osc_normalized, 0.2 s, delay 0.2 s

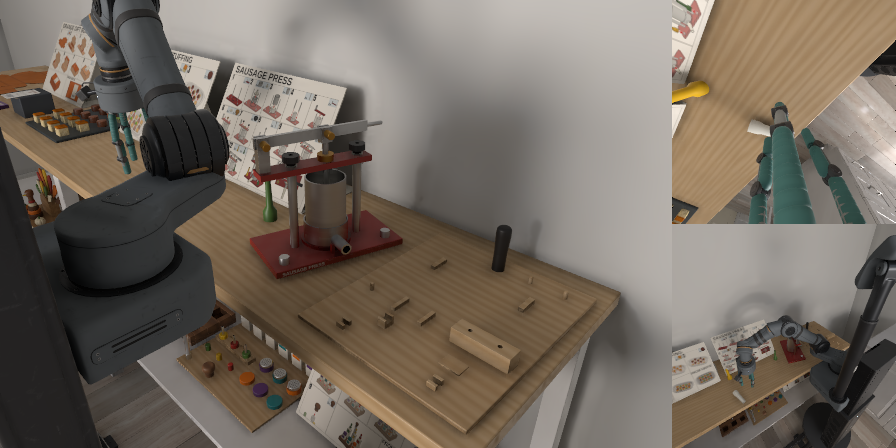R 326 518 107, 8 9 -99, -17 -98 -10, 58. Base. Camera -152 -612 546, 62 62 -47, 71 -71 0

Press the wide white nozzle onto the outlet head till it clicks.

[-0.032, 0.128, -0.099, -0.055, 0.006, 0.195, 0.09, 0.000, 0.000, 0.000]
